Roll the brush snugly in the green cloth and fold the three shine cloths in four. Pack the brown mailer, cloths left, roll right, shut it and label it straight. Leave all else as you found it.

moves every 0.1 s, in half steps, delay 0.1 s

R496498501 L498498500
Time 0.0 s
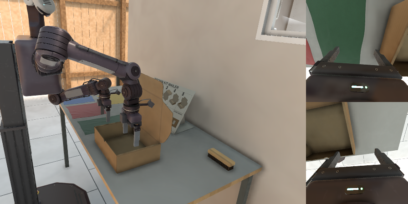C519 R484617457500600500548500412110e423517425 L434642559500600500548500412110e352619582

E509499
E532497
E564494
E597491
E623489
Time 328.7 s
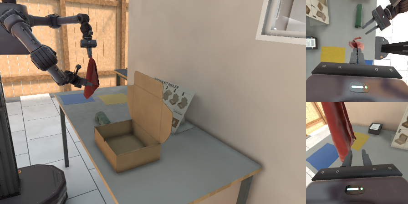C519 R393606621543542580588502452029e378546499 L389566652521590462413500451002e305508704

R480488512496528503500
R482488513496528503496
R484490512496526503500
R485490510497526501500
R486494508497526501500
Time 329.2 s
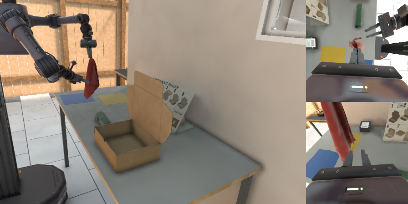C519 R389603625561546565573501431025e375558511 L389566652521590462413500451002e305508704

R489496508497524501496
R493498508497520501500 L498498499
R495500509497516501500
R503504511497510501500e480522528
R512508516e485512510
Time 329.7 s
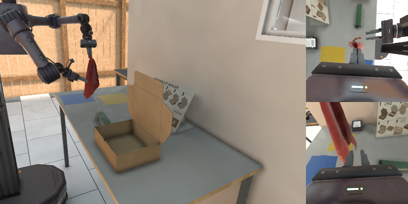C519 R387603628571549551559500419021e369568524 L389566652521590462413500451002e305508704

R517512518
R521516520
R524516520
R520514518
R509508509
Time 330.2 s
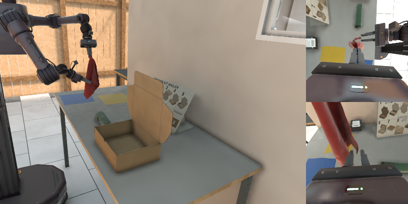C519 R393607633571549550558500418021e368568526 L389566652521590462413500451002e305507704

R500502500
hold
hold
R498498499
hold
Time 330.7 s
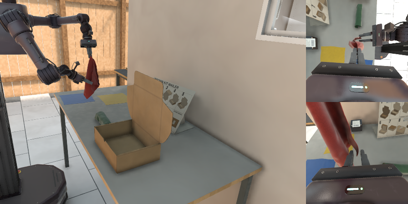C519 R394608634571549551558500419021e368568526 L389566652521590462413500451002e305508704

R498498499500500500478
hold
hold
hold
hold
hold
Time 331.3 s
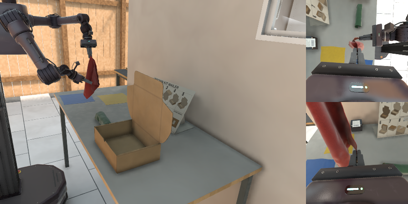C519 R394608634571549550558500419001e368568526 L389566652521590462413500451002e305507704

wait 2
R500496496497494501500 L498500499
R503494495495490502500 L497502501e502494501
R504494493495488502500 L495504502e498490504
R504494493495486502500 L495502502e497488501
R504492493492484502500 L495502502e498486499
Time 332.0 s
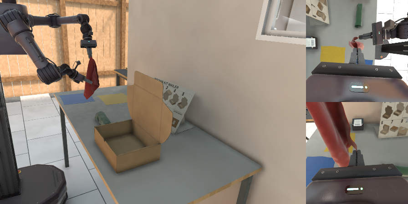C519 R395607634567552554564498423001e371565520 L388567653521590462413500451002e304506704

R502492492492484502500 L496504503e500490500
R505490491492482502500 L496504503e500494500
R505492491491482504500 L496506503e500492500
R505492491489482503500 L495508504
R505490491489480503500 L495506504
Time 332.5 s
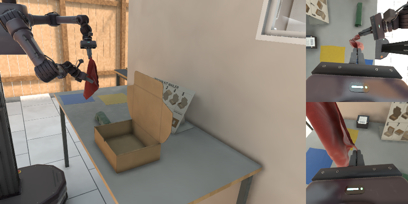C519 R397605632556558559575493434001e373559511 L388568654521590462413500451002e303504705

R503492490489480503500 L495506504
R503492490489480503500 L495506504
R505490491489478503500 L495508504
R506490489488478505500 L495510504
R504490488488478505500e519482499 L495510504
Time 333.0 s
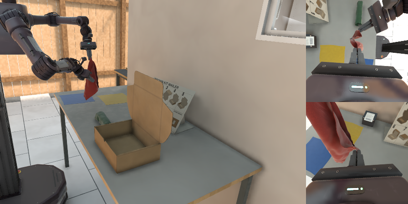C519 R399603630544565562585490449001e374556506 L387570655521590462413500451002e302504705

R504490488486476504500 L494510506
R506490489486476504500 L494510506501502498500
R507490488486476504500 L494508506
R507488488487476502500 L494508503
R507486488489476503500 L494510503
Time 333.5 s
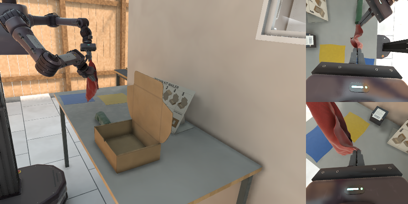C519 R401600627527574561595489472001e380550506 L386574657521590462412500452002e300506706

R505488487489476503500 L495512504
R507486488489476503500 L497510505
R506486489492476502500 L495510504
R506486489492476502500 L495512504
R506486489492476502500 L495512504
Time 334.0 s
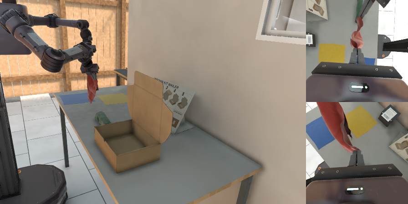C519 R403597624511580558599490496001e385545509 L386577659521590462412500452002e299508706

R506484489492476502500 L495512504
R506484489492478502500 L495512504
R506484489492478502500 L495512504
R506486489492478502500 L495512504
R506488489492480502500 L495512502
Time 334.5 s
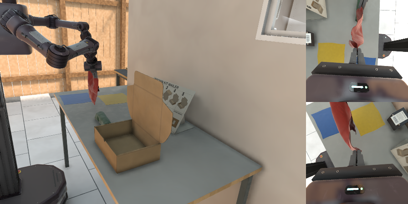C519 R406593621497585553598493518001e389541514 L385581660521590462412500452002e299509706

R506486489492480502500e522472523 L495510502
R505486491493480501500e523464521 L496510503
R505488491493482501500e519468519 L495510504
R505488491495484502500e517474523 L496510503
R505488491495484502500e515476522 L496508503
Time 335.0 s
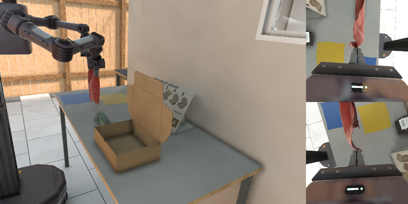C519 R408590619486588545593496536001e394533518 L385584662521590462412500452002e298510707

R505488491495484502500e515476522 L497508501
R503488490495486502500e514476521 L496508503
R502488492495488502500e512476520 L496508503
hold
hold
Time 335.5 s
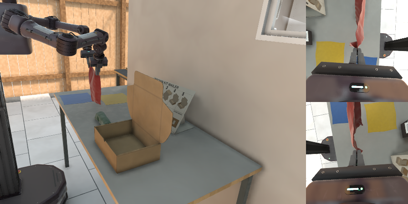C519 R409587617479590539588500548001e397527521 L385587662521590462412500452002e298511707

hold
hold
hold
hold
hold
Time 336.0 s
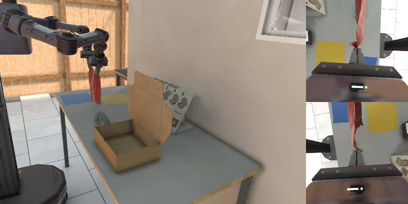C519 R409587617479590539588500548001e397527521 L384587662521590462412501452002e298511707

R498498499
hold
hold
hold
R489502492500498500500e500494496 L487502495
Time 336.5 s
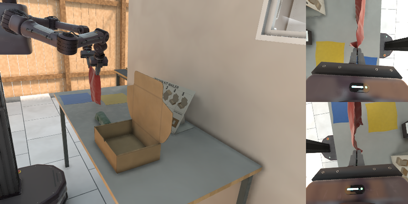C519 R409587617479590539588500548001e397527522 L385587662521590462412500452002e298511707

R476508485e500488484 L473508490
R469510481e498486478 L466510486
R466510479e497484476 L463510484
R465510476 L460512485
R463512475 L457514483499500502500
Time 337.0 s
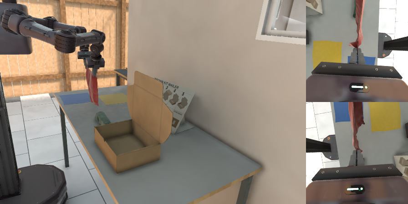C519 R403589613479590538588500548001e396524514 L377589660521590462412501452002e291513709

R461514475 L458514482
R460516474 L456514481
R458516473 L454514480
R455516473 L453514477
R455514473 L453516477
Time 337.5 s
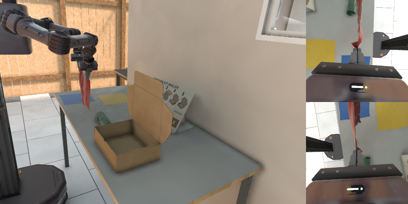C519 R392594606479590539588500548001e392526506 L366593654521590462412500452002e283515710

R458516473 L454516480
R460516474 L456516481
R461514475 L460514481
R465514476 L462514482
R468512480 L466512484
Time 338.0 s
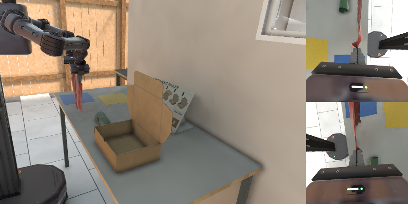C519 R381598599479590539588500548001e388527499 L354598649521590462412500452002e276517711

R471510482 L467510485
R476508485 L473508487
R485506490 L485504494
L494502499
hold
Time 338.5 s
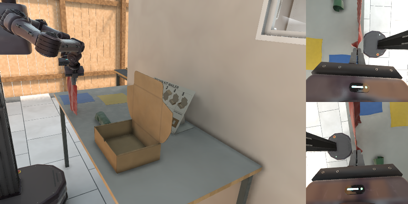C519 R375601596479590539588500548001e386527496 L348600645521590462412500452002e273518710

R501498498
hold
hold
hold
hold
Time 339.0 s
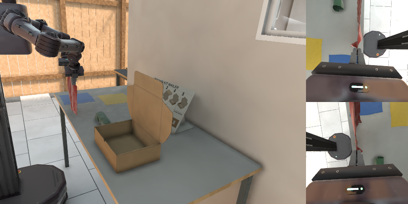C519 R375601596479590538588500548001e386527496 L348601645521590462412500452002e273518710

hold
R506506501 L504506505
R512516504498500499500 L509516509
R513520505 L512520511502498501500
R515520506 L514520512
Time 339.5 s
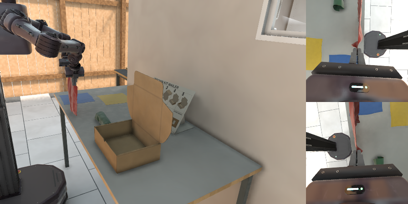C519 R377603597479590538588500548001e386528498 L349603646521590462412500452002e275519710

R519520508 L515520510
R520520509 L518522512
R523520508 L520522513
R524522511 L521520516
R527522513 L525520516
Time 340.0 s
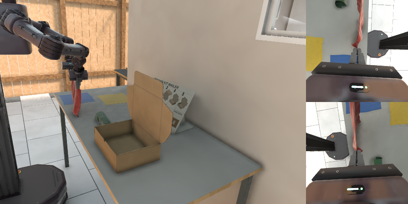C519 R382609599479590538588500548001e388531501 L354609649521590462413500451002e279522710

R531520514 L529520518
R533520515 L529520518
R533520515 L530520521e531506494
R534520514 L532520520e531504494
R535520515 L531520522e532506492
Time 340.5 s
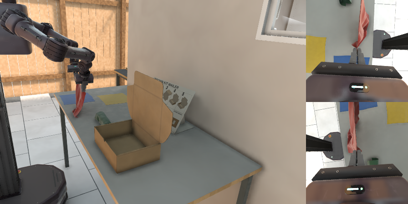C519 R390615604479590538588500548001e390534508 L363615654521590462413500451002e286524708

R535520515 L531520522e530510491
R534520516 L532520520e533510490
R534522516 L532522520e533510489
R534522516 L531522522e532510488
R533522515 L530522521e532508488
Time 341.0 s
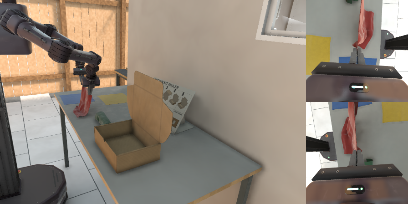C519 R399621609479590538588500548001e392537516 L372621659521590462413500451002e293526706

R532522513 L529520518
R532520513 L529520518
R532518513 L528520520
R529518514 L526520519
R529518514 L524518518
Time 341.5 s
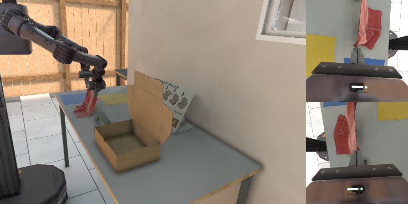C519 R407627613479590538588500548001e393539524 L380628664520590462413499452002e301529702

R528518511 L524516518
R525516509 L524514515
R523516508 L522514514
R523514508 L519514515
R520512509 L517514514
